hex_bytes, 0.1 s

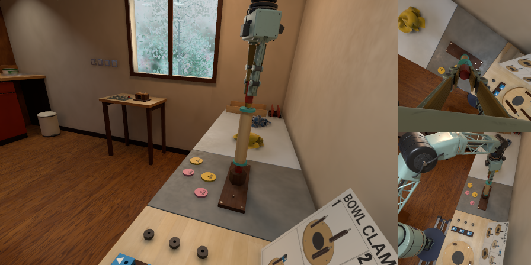R 196 92 717, 0 100 0, 11 0 -99, 27. Base. Camera 516, 2 36 93, 100 -5 0

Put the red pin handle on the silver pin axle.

7FF7FF8098038019ABE5B800800800
